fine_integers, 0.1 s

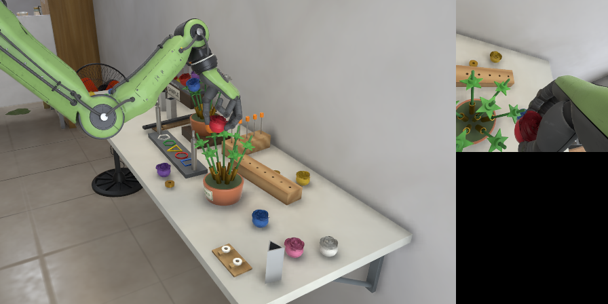R 546 -356 1103, -21 7 -97, 67 -71 -20, 35, tips 15 22 124, 24 72 125, 5 71 125, -10 42 56. Base. Camera -74 -1069 1492, 61 66 -45, 74 -67 2
54581,-35622,110320,-27692,-11189,2588,3451,1473,2216,12402,2391,7213,12533,546,7120,12514,-997,4238,5639,0,0,0

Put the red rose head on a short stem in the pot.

54570,-35762,110263,-27669,-11193,2582,2005,1726,4906,11594,2198,5593,12141,532,5706,12005,-992,4162,5667,5320,-110,-471
